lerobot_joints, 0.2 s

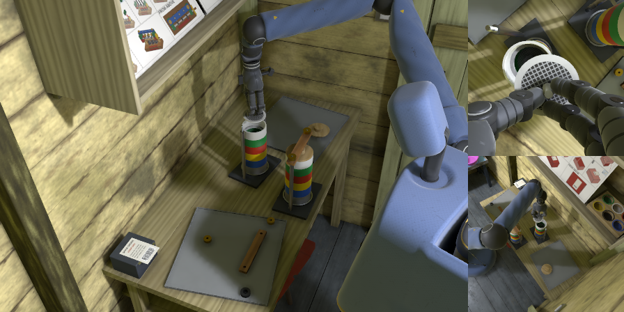R joints 131 27 -126 95 -72 34 0, 807 -180 331, 0 1 -100, -88 47 1, 1, tips 0 -13 176, 15 14 178, -15 7 176. Torso joints 637. Base. Camera -272 932 1432, 56 -52 -65, -71 -70 -5
{"j1.pos": 131.0, "j2.pos": 27.1, "j3.pos": -125.9, "j4.pos": 95.2, "j5.pos": -71.6, "j6.pos": 34.5, "j7.pos": 0.2, "grip.pos": 0, "thumb_x.pos": 0.0, "thumb_y.pos": -12.7, "thumb_z.pos": 175.9, "index_x.pos": 15.2, "index_y.pos": 14.3, "index_z.pos": 178.1, "middle_x.pos": -15.2, "middle_y.pos": 6.7, "middle_z.pos": 176.2, "t1.pos": 637.4, "forward.pos": 0.0, "left.pos": 0.0, "turn_left.pos": 0.0}

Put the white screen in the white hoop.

{"j1.pos": 128.6, "j2.pos": 27.0, "j3.pos": -127.3, "j4.pos": 92.9, "j5.pos": -70.6, "j6.pos": 32.2, "j7.pos": -1.9, "grip.pos": 0, "thumb_x.pos": 0.0, "thumb_y.pos": -9.5, "thumb_z.pos": 174.8, "index_x.pos": 15.2, "index_y.pos": 8.9, "index_z.pos": 176.1, "middle_x.pos": -15.2, "middle_y.pos": 7.1, "middle_z.pos": 176.5, "t1.pos": 637.4, "forward.pos": 0.0, "left.pos": 0.0, "turn_left.pos": 0.0}
